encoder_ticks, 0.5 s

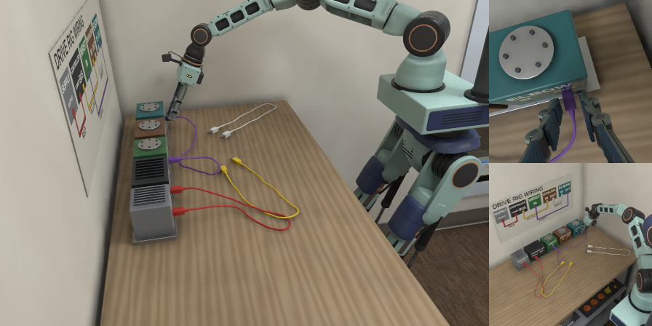R joints 41 70 35 54 -29 40 -15, 746 -292 61, 44 1 -90, 1 -100 0, 28. Torso joints 383. Base. Camera 736 1088 649, -14 -85 -51, -98 19 -3
2520,2844,2451,2666,1714,2499,1875,28,383,0,0,2048

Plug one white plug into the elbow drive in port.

2569,2791,2498,2737,1698,2517,1855,28,383,0,0,2048
